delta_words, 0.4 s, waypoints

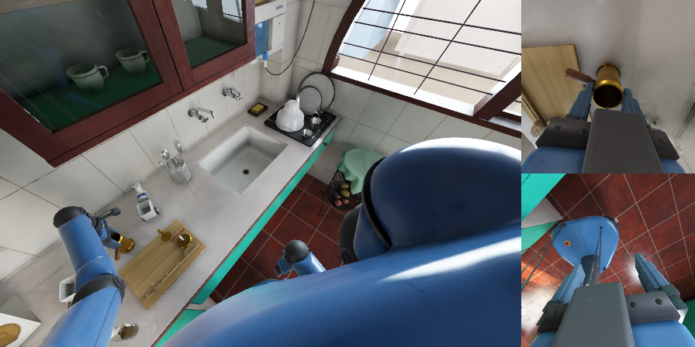R 115 851 154, 0 100 0, 88 0 48, 94. L -614 791 246, 0 100 0, -61 0 79, 53. Base. Camera 1703, 0 80 60, 100 0 0

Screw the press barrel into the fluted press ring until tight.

R right 0 L right 1 down 5 near 1 cw 55 close 11 B500500500
